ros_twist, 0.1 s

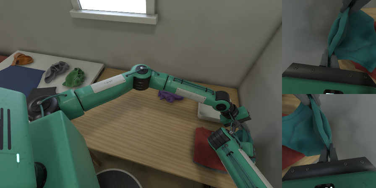R 725 -197 194, 63 -42 -66, 37 -58 73, 7. L 815 -111 196, 42 -62 -66, -59 37 -72, 8. Base. Camera 258 -172 871, 27 58 -77, 88 -47 -5

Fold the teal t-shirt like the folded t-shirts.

right_twist: {linear: {x: 0.009, y: -0.011, z: 0.004}, angular: {x: 0.00, y: 0.00, z: 0.00}}
right_gripper: {position: 0.006}
left_twist: {linear: {x: 0.020, y: -0.009, z: -0.002}, angular: {x: -0.04, y: -0.01, z: -0.02}}
left_gripper: {position: 0.005}
cmd_vel: {linear: {x: 0.000, y: 0.000}, angular: {z: 0.00}}
